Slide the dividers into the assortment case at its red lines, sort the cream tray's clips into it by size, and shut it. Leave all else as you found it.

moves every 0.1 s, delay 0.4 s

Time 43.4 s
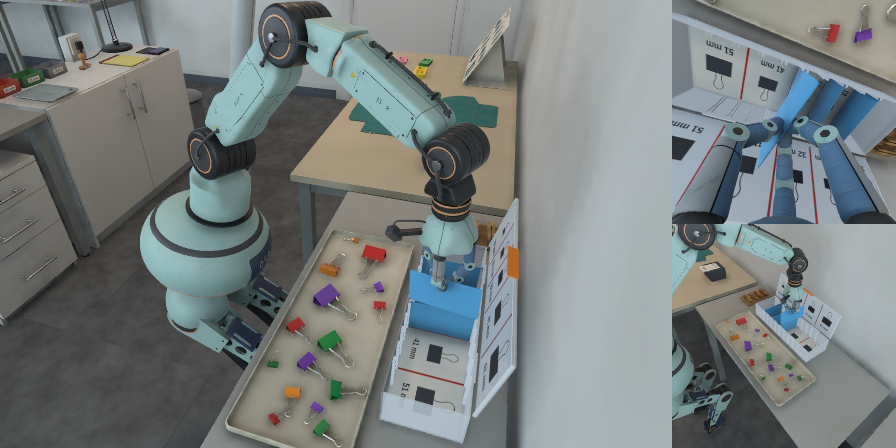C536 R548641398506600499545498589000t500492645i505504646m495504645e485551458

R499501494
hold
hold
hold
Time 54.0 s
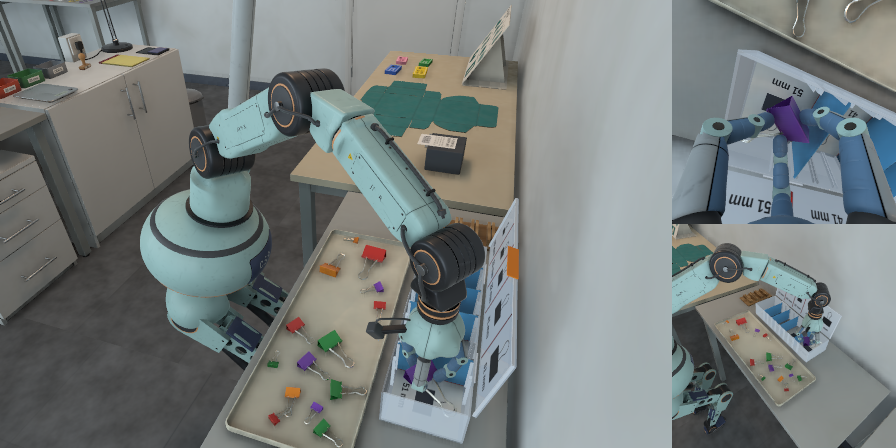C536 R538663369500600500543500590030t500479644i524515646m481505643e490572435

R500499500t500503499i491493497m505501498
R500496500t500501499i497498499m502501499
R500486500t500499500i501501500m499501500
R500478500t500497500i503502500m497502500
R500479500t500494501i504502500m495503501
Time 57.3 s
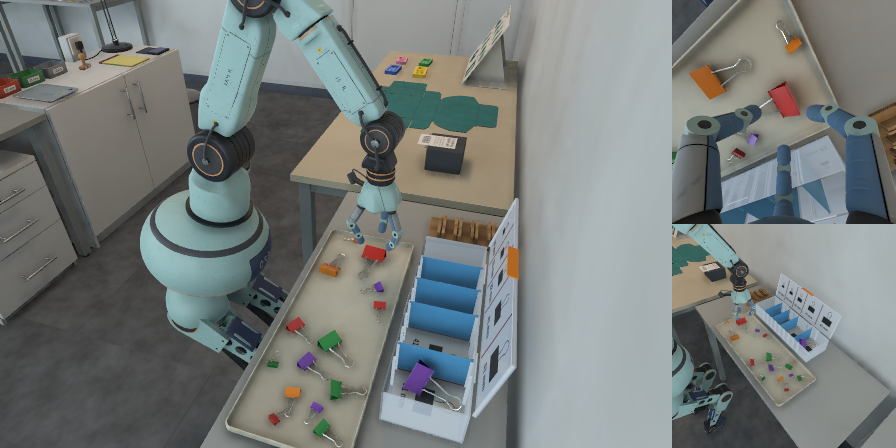C536 R524661461500600499599500515059t500462646i532519646m467519646e469536483

R500500500
hold
hold
R498514491
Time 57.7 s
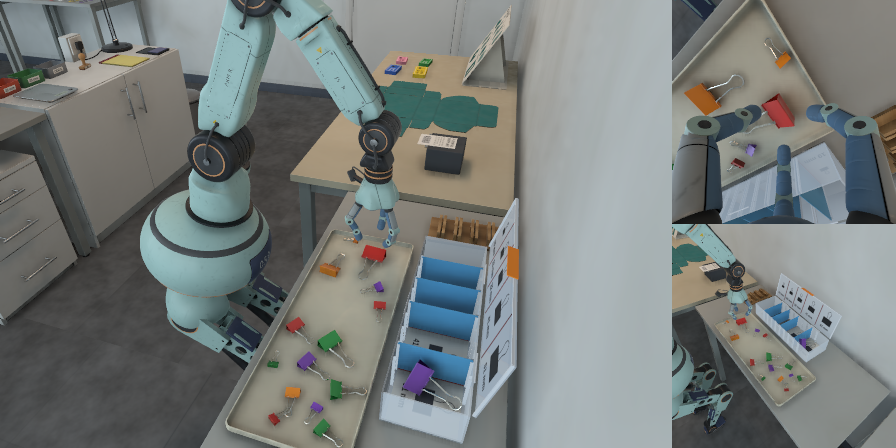C536 R523662464500600500599500511059t500462646i532519646m467519646e469535484

R496526484
R497526487
R499520494
R499513498
R500507500
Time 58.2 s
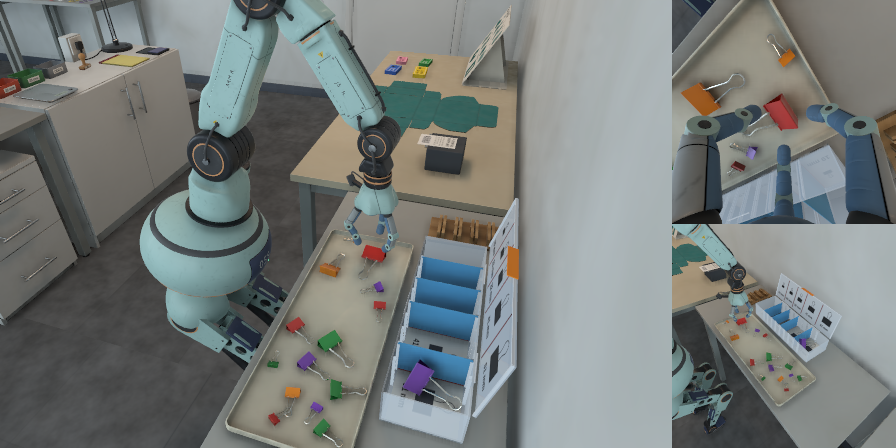C536 R523666462500600500599500512059t500462646i532519646m467519646e471536483

R500503500
hold
hold
Rt500505500i496498500m504498500
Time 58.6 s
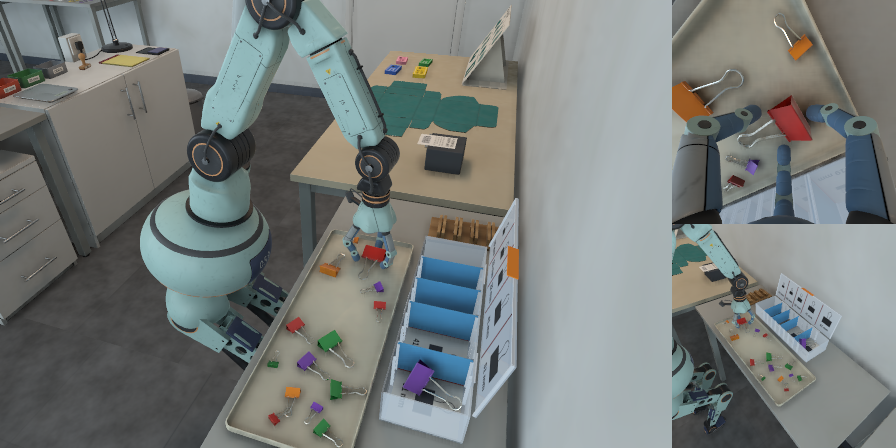C536 R522674459500600500599500512059t500462646i532519646m467519646e477540479

hold
Ri496498500
Rt500504500i496498500m503498500
Rt500504500i496498500m503498500
Rt500504500i496498500m503498500
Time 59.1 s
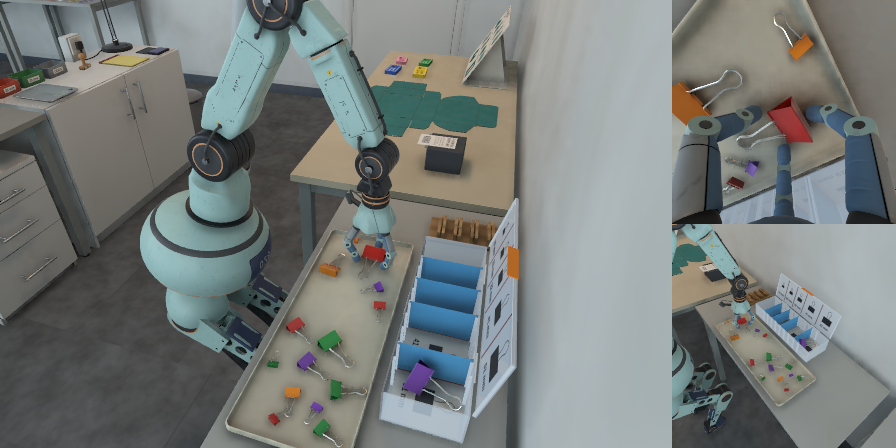C536 R522674459500600500599500512055t500465646i531518646m469518646e478540479

Rt500504500i501500500m503498500
Rt500499500i501500500m503498501
Rm503498501
Rm504498500
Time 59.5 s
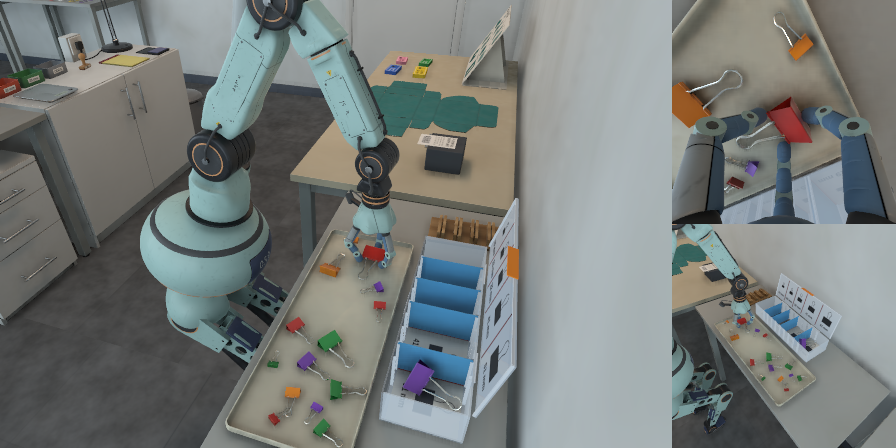C536 R522674459500600500599500512046t500470646i527516647m473516646e478540479

Rt500504499i496497498m504499498
Rt500509498i490494497m508496496
Rt500512496i485492494m512494494
hold
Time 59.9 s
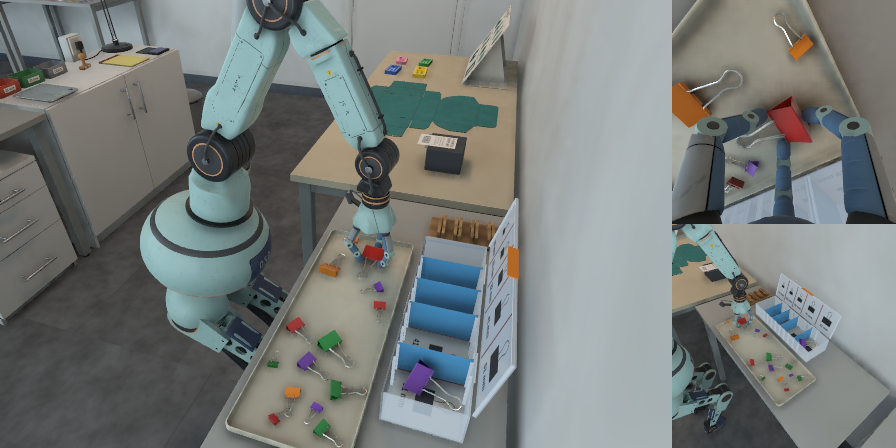C536 R522674459500600500599500512044t500470646i528516647m475514647e478540479

Rt500508497i485491494m510497496
Ri484490494m509500498
Rt500506498i485490494
Ri486490494m509501498
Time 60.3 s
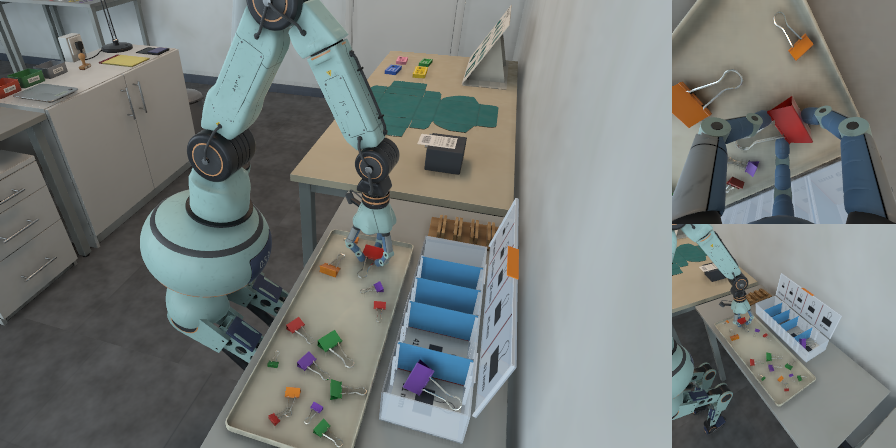C536 R522674459500600500599500512034t500476645i526516646m480508644e478540479

hold
R500497499
R499486495500499500500
R498475487500496500500m509502497
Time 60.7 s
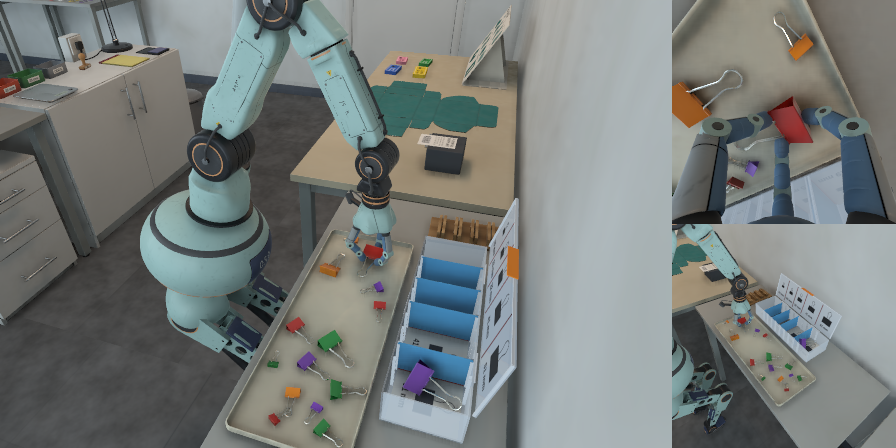C536 R522674459500600500599500512033t500477645i526516646m481508644e478540479

R496475471500491500500
R494480455500487500500
R493484449500485500500
R492485449499485500500i485490494m509503497
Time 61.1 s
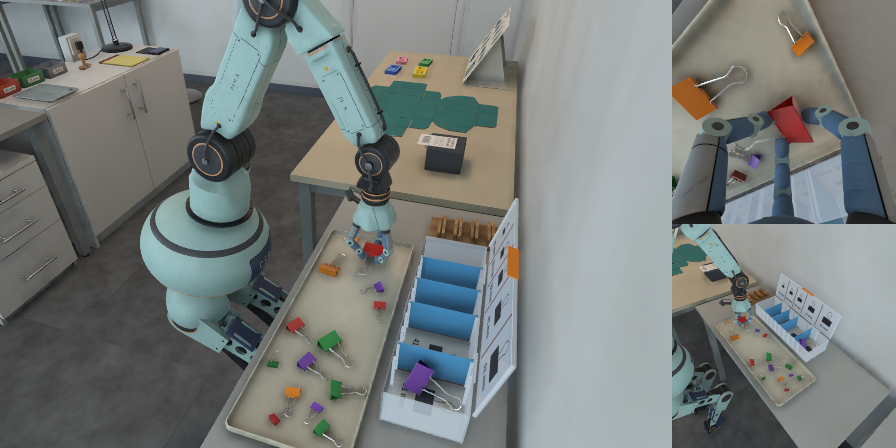C536 R522670457500600500599500513033t500477645i527515646m481508644e476539479

R492485449499485501500
R492486449499485501500
R492485448499484500500
R492485448499484500500
